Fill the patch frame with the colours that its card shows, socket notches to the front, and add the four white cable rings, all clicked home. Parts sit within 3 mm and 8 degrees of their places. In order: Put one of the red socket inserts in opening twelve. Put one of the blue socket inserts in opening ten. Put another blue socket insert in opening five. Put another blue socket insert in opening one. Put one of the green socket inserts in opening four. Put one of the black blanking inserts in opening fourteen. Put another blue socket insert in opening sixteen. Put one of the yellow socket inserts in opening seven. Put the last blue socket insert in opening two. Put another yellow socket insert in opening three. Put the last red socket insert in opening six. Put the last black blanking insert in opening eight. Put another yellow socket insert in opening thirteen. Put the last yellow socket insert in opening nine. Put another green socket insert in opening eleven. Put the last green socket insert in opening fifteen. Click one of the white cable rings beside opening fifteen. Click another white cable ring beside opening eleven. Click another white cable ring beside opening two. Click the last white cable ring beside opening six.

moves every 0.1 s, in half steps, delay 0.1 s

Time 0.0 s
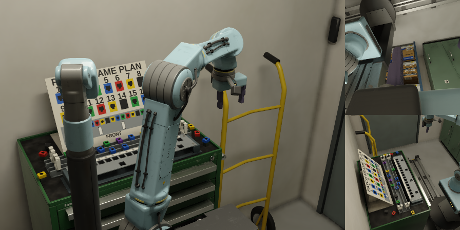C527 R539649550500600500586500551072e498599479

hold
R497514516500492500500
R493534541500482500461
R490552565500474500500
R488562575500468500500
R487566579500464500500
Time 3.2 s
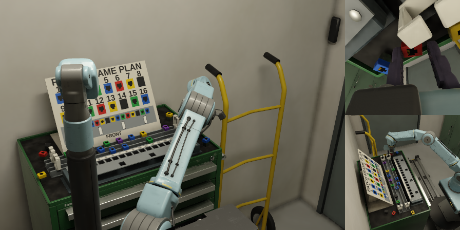C527 R525718623500600500492501600033e519648543

hold
hold
hold
hold
hold
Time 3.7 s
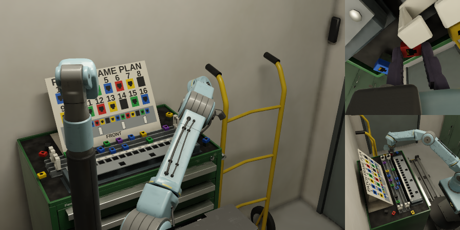C527 R525718623500600500492501600025e519648543

hold
hold
R498466498500504500500
R495434495500510500500
R480434488500532500500
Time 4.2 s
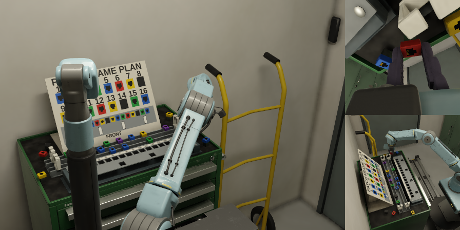C527 R525713623500600500494500600024e518647543

R467456483500554500500
R460476477500568500500
R460492475500570500500
R460500477498570500500
R460502477498572500500
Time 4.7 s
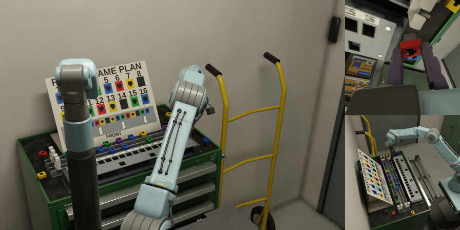C527 R517704618500600500542500591024e512636538

R460500477500572500500
R460498475500572498500
R458500475500572498500e473472482
R460500477500572500500e473476484
R460500477500574500500e466476485
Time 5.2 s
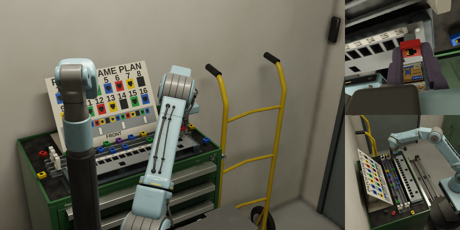C527 R504704610500600500593500537024e503628533

R458500477500572500500
R460500475500570500500
R462500476500572500500
R458500477498572500500
R458498477498572500500
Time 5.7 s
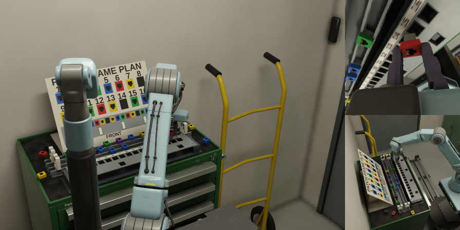C527 R494704604501600500595500469024e494622528

R460500475500572500500
R462502476500570500500
R465508480500562500500
R472512486500548500500
R486508491500528500500
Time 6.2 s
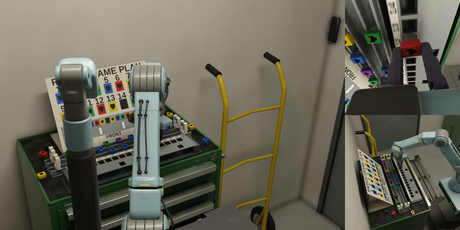C527 R483705598501600500558500419024e483618524

hold
R500502500
hold
hold
R498500500
R494504499502500500500
